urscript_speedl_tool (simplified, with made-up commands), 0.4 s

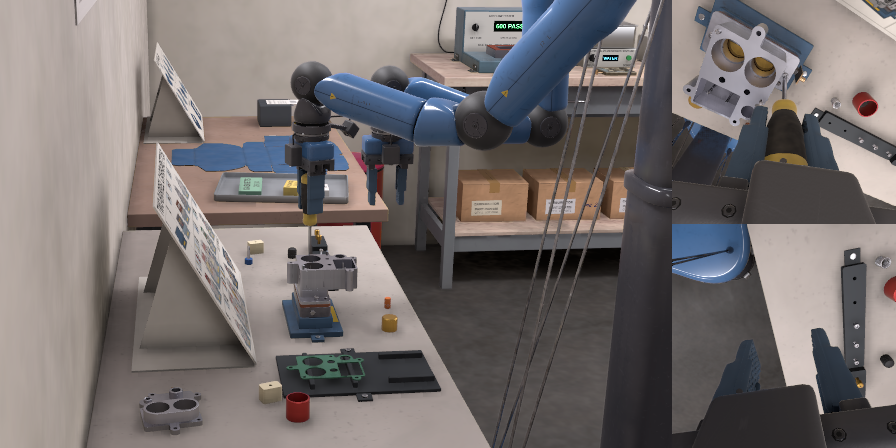R 110 569 2014, 0 100 0, -99 0 -14, 46. L -35 540 1856, 0 100 0, -44 0 90, 28. Base. Camera 746, 1 30 96, 100 -2 0

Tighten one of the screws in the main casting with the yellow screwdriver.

right: speedl(in_tool([0.000, 0.000, 0.000, 0.00, 0.00, 0.00]), a=5)
right: rq_move(131)
left: speedl(in_tool([-0.002, -0.001, -0.001, -0.01, 0.01, -1.99]), a=5)
left: rq_move(255)
set_base([0.000, 0.000, 0.000])
